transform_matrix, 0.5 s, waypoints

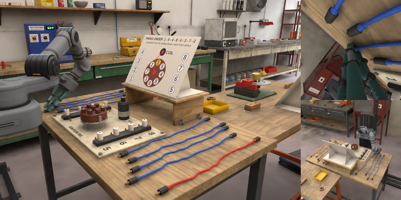R 290 377 24, -72 0 -70, 70 2 -72, 20. Base. Camera -46 -970 446, 58 76 -29, 79 -61 -1
matrix: -0.009 0.697 -0.717 0.290 1.000 0.016 0.003 0.377 0.014 -0.717 -0.697 0.024; gripper: 0.020
base: 0.000 0.000 0.000

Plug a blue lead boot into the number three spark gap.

matrix: -0.009 0.697 -0.717 0.291 1.000 0.016 0.003 0.377 0.014 -0.717 -0.697 0.036; gripper: 0.000
